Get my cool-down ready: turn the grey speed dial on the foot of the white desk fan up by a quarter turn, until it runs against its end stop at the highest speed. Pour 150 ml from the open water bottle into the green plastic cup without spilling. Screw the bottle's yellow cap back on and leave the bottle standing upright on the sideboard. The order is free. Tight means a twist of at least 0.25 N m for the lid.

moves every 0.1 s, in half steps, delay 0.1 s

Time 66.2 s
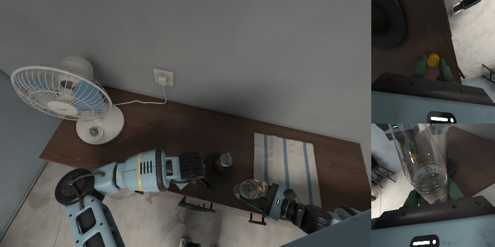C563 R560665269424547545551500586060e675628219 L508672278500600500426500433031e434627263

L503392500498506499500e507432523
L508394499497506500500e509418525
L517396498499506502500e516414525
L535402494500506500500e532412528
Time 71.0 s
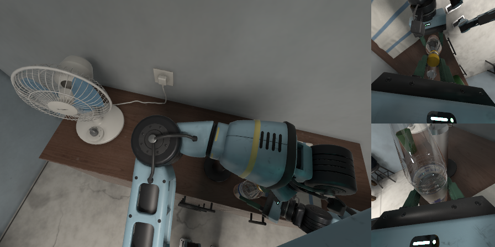C563 R560665269424547545551500586060e675628219 L564625266500600500415500447031e490582282

hold
hold
hold
hold
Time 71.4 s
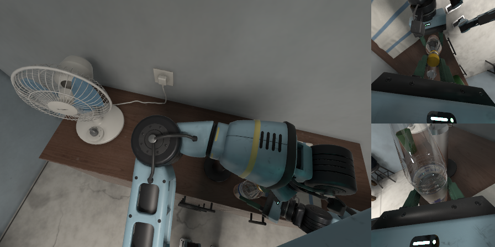C563 R560665269424547545551500586060e675628219 L564625266500600500415500447031e490582282

hold
hold
hold
hold
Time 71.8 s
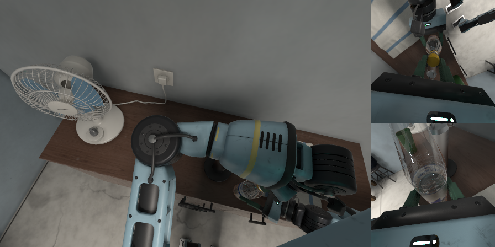C563 R560665269424547545551500586060e675628219 L564625266500600500415500447031e490582282

hold
hold
hold
hold
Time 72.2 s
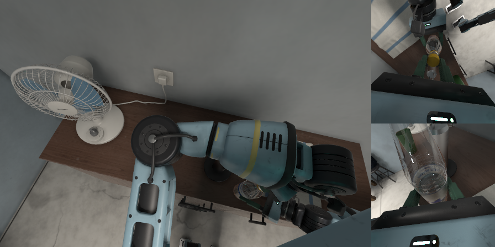C563 R560665269424547545551500586060e675628219 L564625266500600500415500447031e490582282

hold
hold
hold
hold
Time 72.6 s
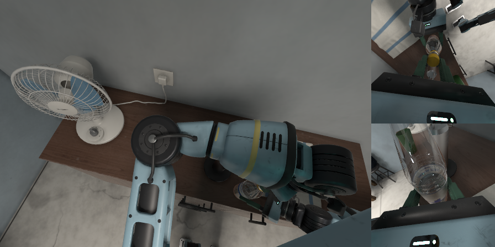C563 R560665269424547545551500586060e675628219 L564625266500600500415500447031e490582282

hold
hold
hold
hold
